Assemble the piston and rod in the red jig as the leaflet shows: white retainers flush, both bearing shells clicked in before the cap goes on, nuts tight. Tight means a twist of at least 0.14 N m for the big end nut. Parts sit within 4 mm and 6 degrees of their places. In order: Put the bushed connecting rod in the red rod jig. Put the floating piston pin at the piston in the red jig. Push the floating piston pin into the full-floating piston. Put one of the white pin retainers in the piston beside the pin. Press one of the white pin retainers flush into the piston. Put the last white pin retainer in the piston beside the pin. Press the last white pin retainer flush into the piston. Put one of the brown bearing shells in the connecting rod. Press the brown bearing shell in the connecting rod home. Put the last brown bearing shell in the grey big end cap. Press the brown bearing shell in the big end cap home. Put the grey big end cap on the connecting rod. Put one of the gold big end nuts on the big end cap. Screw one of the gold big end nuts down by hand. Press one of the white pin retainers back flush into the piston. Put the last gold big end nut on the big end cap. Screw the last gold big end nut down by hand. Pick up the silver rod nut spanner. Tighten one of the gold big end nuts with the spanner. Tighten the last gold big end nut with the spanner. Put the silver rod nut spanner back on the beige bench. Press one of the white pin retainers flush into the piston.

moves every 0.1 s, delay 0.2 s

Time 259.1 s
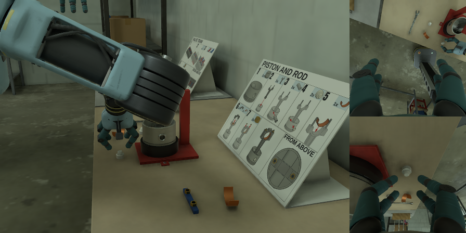C519 R459590458489588545403500476039t519473631i519528631m481527631r481473631e493528363 L416498519500600500555500417111t519566631i519434631m481434631r481566631e347476516

hold
hold
R501500498
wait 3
R500504500507500502500t500501500i500499500m500499500r500501500
R500509501514500503500t500510497i500485496m500485496r500515496
R500514501521500505500t500504500i500496500m500497500r500503500
R500517501525500506500t500514496i500479493m500479493r500521493
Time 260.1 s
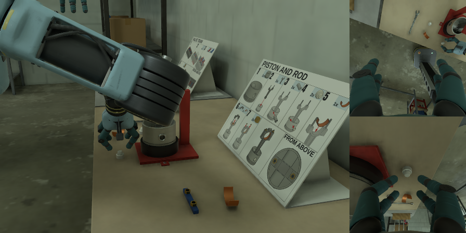C519 R459590458489588546403500476038t519473631i519528631m481527631r481473631e493528362 L416498519500600500555500417111t519566631i519434631m481434631r481566631e347476516

R500515500524500505500t500498501i500504501m500504501r500496501
R500512499519500504500
R500507498512500502500t500493502i500510503
R499504498507500501500
hold
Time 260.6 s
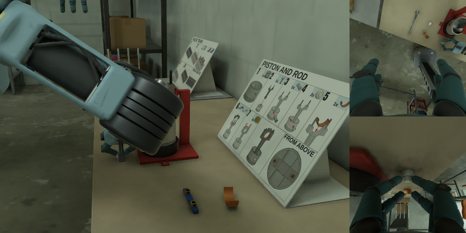C519 R459595459483571568403500476022t519480630i519518629m481518630r481482630e489534351 L416498519500600500555500417111t519566631i519434631m481434631r481566631e347476516

R500500499
hold
hold
Rt500504500i500495500m500496500r500504500
hold
Rt500504500m500496500r500504500
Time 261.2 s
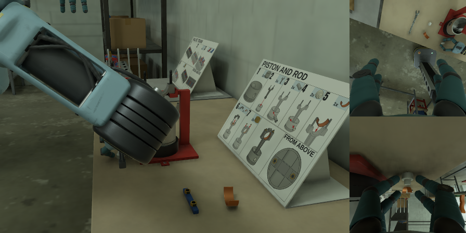C519 R460596459483567572403500476030t519477631i519523631m481523631r481477631e488536349 L416498519500600500555500417111t519566631i519434631m481434631r481566631e347476516

Rt500504500i500495500m500496500r500504500
Rt500504500i500495500m500496500r500504500
Rt500502500m500496500r500504500
Rt500499500i500501500m500496500r500504500
Rm500496501r500504501
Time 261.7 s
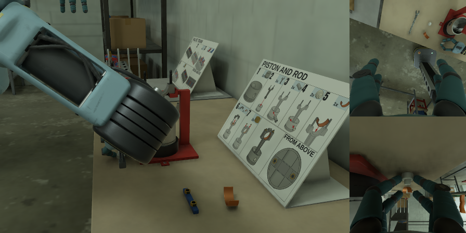C519 R460596459483567572403500476020t519482631i519518631m481518631r481482631e488536349 L416498519500600500555500417111t519566631i519434631m481434631r481566631e347476516

Rm500496501r500504501
Rm500496500r500504500
Rm500494500r500506500
Rm500494500r500506500
Rm500495500r500505500
